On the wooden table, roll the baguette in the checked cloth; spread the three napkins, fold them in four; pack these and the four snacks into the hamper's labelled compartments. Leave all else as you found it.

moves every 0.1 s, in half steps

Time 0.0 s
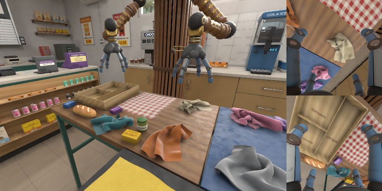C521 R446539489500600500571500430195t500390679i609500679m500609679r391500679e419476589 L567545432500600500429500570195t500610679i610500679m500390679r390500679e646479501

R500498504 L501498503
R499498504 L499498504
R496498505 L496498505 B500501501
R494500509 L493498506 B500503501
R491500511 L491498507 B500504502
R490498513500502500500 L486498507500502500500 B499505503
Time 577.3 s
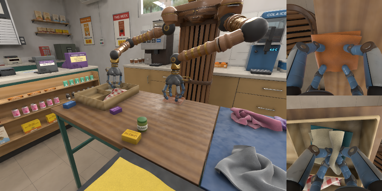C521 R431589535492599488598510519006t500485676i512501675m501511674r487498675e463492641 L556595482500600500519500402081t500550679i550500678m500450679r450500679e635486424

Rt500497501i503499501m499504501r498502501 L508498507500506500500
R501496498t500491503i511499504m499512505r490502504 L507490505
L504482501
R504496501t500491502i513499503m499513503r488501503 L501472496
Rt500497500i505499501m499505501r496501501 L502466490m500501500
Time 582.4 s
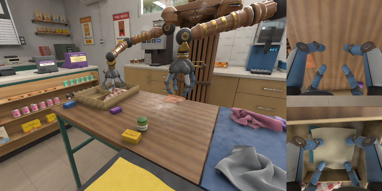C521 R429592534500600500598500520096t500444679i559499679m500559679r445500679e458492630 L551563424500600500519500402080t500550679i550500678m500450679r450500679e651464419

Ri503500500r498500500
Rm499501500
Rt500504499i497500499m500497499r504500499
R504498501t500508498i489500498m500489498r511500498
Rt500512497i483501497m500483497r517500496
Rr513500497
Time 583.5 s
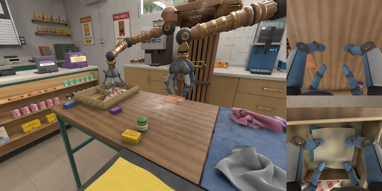C521 R429591534500600500598500520093t500443679i557500679m500556679r443500679e458491631 L551563424500600500519500402080t500550679i550500678m500450679r450500679e651464419

Ri501500500
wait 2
R502494501
R502492501
R502486501t500499500i501500500m500501500r499500500
R504480501
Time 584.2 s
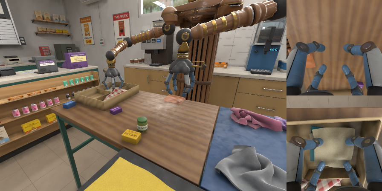C521 R429589534500600500598500519095t500443679i557500679m500557679r442500679e458490631 L551563424500600500519500402080t500550679i550500678m500450679r450500679e651464419

R504470501
R504464500
R511454500497500501500t500499500i501500500m500501500
R520446499497500503500
R529446499497500503500
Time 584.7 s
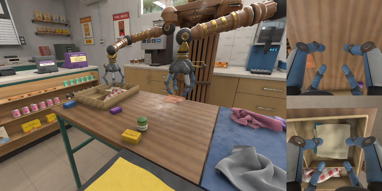C521 R432578534498600498598502520097t500442679i558500679m500558679r442500679e458485634 L551563424500600500519500402080t500550679i550500678m500450679r450500679e651464419

R534452496495500502500e498474510
R541462495495500502500e500480511
R548474493494500504500e503498508
R558482489494500504500e503504508
R571484483492500503500
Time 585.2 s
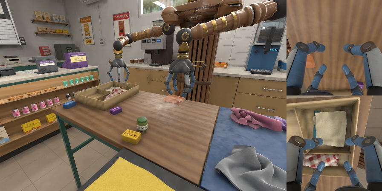C521 R445570531494600492598507519097t500442679i558500679m500558679r442500679e459482639 L551563424500600500520500402080t500550679i550500678m500450679r450500679e651464419

R584484480492500503500t500499500m500501500r499500500
R591486478492500503500
R594490475492500503500
R597492472493498506500
R595494473493498506500
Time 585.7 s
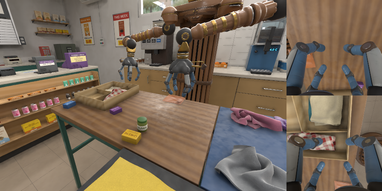C521 R470567523489598485597514519098t500441679i558500679m500559679r441500679e459486637 L551563424500600500520500402080t500550679i550500678m500450679r450500679e651464419

R590498474492500503500
R588500473495500502500
R587500470495500502500
R588500469495500502500
R587500470i501500500
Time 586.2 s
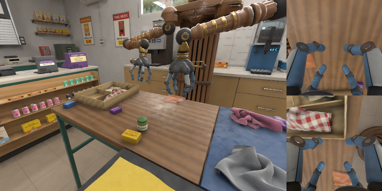C521 R494567515486597480597518517098t500441679i558500679m500559679r441500679e457494624 L551563424500600500519500402080t500550679i550500678m500450679r450500679e651464419

R588502469497498503500r499500500
R589504467495498502500
R589504467495500502500
R588504469495500502500
R587506470497500503500
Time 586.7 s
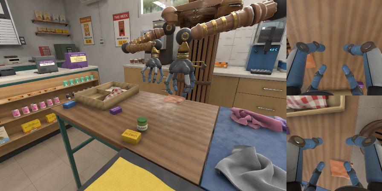C521 R517568505484596476596521517098t500441679i559500679m500559679r441500679e457505601 L551563424500600500519500402080t500550679i550500678m500450679r450500679e651464419

R587506470497500503500
R585506472495500502500
R583506475494498504500
R586510479494498504500
R587512481492500503500
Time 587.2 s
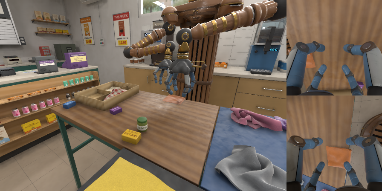C521 R541571497481594471596525516098t500441679i559500679m500559679r441500679e465515574 L551563424500600500519500402080t500550679i550500678m500450679r450500679e651464419

R590518485491500505500e540510395
R595526489491500507500e546508391
R590532491489500506500
R581540496490500504500
R558542500491498505500
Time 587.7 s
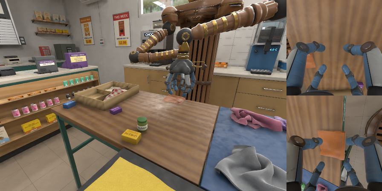C521 R564580494475590463594532513098t500441679i559500679m500559679r441500679e481523549 L551563424500600500519500402080t500550679i550500678m500450679r450500679e651464419

R530544501491498505500
R512548503490500504500
R501552503491500505500
R499550502494500504500
R498546499495500502500
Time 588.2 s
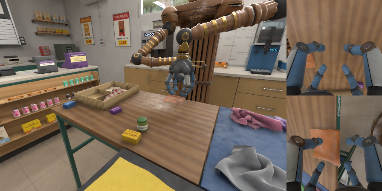C521 R566593493470585457592537511099t500441679i559500679m500559679r441500679e486528546 L551563424500600500519500402080t500550679i550500678m500450679r450500679e651464419

R497538497495498502500
R496524494
R491512490497500501500
R489506485
R488502482
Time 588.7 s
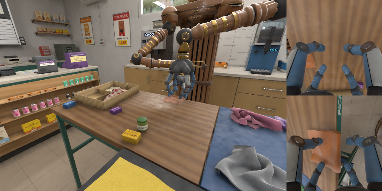C521 R564599490469584455592539510099t500441679i559500679m500559679r441500679e486528547 L551563424500600500520500402080t500550679i550500678m500450679r450500679e651464419

R486498481
R489498485
R492498488
R494498493
hold
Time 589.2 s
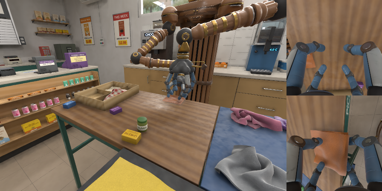C521 R561599486470584455592539510099t500441679i559500679m500559679r441500679e484526547 L551563424500600500519500402080t500550679i550500678m500450679r450500679e651464419

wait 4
R499500504
hold
R499500502
hold
hold
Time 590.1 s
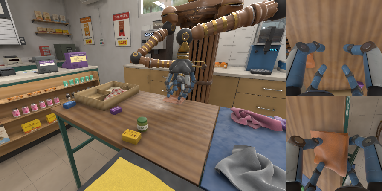C521 R561599486470584455592539510099t500441679i559500679m500559679r441500679e484526547 L551563424500600500519500402080t500550679i550500678m500450679r450500679e651464419

R501498503503500499500t500502500i498500500m500498500r503500500
R501496503506500496500t500504499i495500499m500495499r505500499
R499494502507500494500t500502500i498500500m500498500r502500500
R499492502509500493500t500505500i495500500m500495500r505500500
R500492500511500494500i496500500
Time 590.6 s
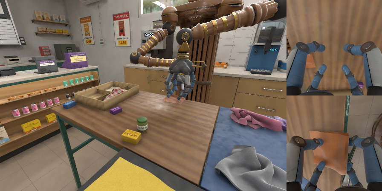C521 R561598486474588460593534513090t500446679i555500679m500555679r445500679e482525548 L551563424500600500519500402080t500550679i550500678m500450679r450500679e651464419

R502492501511500494500t500505500i495500500m500495500r504500500
R501492503512500492500t500505500i495500500m500495500r504500500
R499492502512500492500t500505500i495500500m500495500r504500500
R499492502509500493500t500505500i495500500m500496500r504500500
R501494503509500493500t500505500i495500500m500495500r504500500
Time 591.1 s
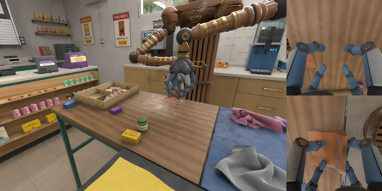C521 R561596487479593469595527516076t500453679i548500679m500549679r451500678e481524549 L551563424500600500519500402080t500550679i550500678m500450679r450500679e651464419

R501494503509500493500t500504500i495500500m500496500r504500500
R501494503509500493500t500505500i495500500m500496500r504500500
R501492503509500495500t500504500i495500500m500496500r504500500
R501494503509500495500t500505500i495500500m500496500r504500500
R501496503506500496500i495500500m500496500r504500500
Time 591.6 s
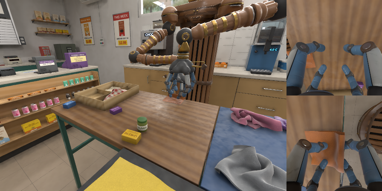C521 R562595487485596477597519518063t500460679i541500679m500543679r456500678e480523550 L551563424500600500519500402080t500550679i550500678m500450679r450500679e651464419

R501496503505500498500t500505500i495500500m500496500r504500500
R501496503i495500500m500496500r504500500
R501496503501500498500t500505500i495500500m500496500r504500500
Ri499500500m500495500r504500500
R500498504m500495500r504500500
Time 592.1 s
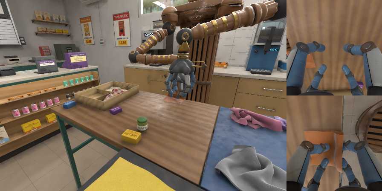C521 R562594487487597480597517518049t500467679i535500679m500536679r463500678e480523550 L551563424500600500519500402080t500550679i550500678m500450679r450500679e651464419

Rt500504500i502500500m500495500r504500500
R501498503m500495500r504500500
Rm500496500r504500500
R501498503r504500500
Rt500502499i496500499m500498499r502500499
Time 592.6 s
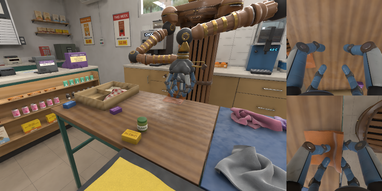C521 R562594488487597480597517518040t500471679i537500679m500530679r468500679e480523550 L551563424500600500519500402080t500550679i550500678m500450679r450500679e651464419

R501498503t500507497i489500496m500491496r508500496
Rt500502500i495500500m500497500r504500500
Ri497500501r501500502
R501498503t500498502i499500502r500500502
Ri496500501r501500501
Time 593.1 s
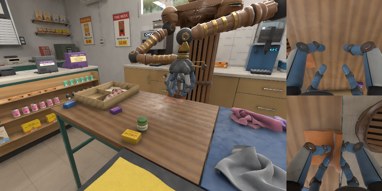C521 R562594488487597480597517518034t500473679i530500679m500527679r472500679e480523550 L551563424500600500519500402080t500550679i550500678m500450679r450500679e651464419

Rt500503499i496500498m500496498r504500498
R501500503t500502500i498500500m500498500r502500500
Rt500502499i497500499m500498499r503500499
Rt500506497i490500496m500491496r509500496
R501498503t500501501i497500501m500499501r501500501
Rt500503499i495500498m500496498r504500498
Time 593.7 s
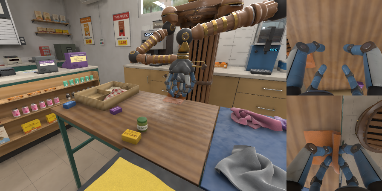C521 R562594488487597480597517518022t500478677i521500677m500520676r479500676e480523550 L551563424500600500519500402080t500550679i550500678m500450679r450500679e651464419

Rt500498502i503500503m500504503r497500503
Rt500498501i502500501
Rt500500501i501500502m500502502r499500502
R500500504t500502499i498500499m500499499r502500499
Rt500507497i490500495m500491495r510500495
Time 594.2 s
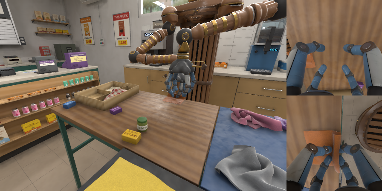C521 R562594488487597480597517518026t500478678i523500679m500523678r477500679e480523551 L551563424500600500519500402080t500550679i550500678m500450679r450500679e651464419

R501498503t500501500i498500499m500498499r502500499
Rt500505498i492500497m500492497r508500497
Rt500508496i488500494m500488494r513500494
Rt500499502i503500503m500503503r497500503
R501500503t500495502i506499503m499507503r494501503
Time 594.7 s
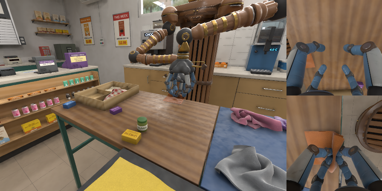C521 R562594488487597480597517518010t500485676i513501674m501514674r487499675e480523550 L551563424500600500519500402080t500550679i550500678m500450679r450500679e651464419

Rt500501500i498499500m499499500r502501500
Rt500510495i486500492m500486493r514500492
Rt500514492i480500488m500480489r520500488
Rt500510494i485499491r515501491
Rt500509495m498487492
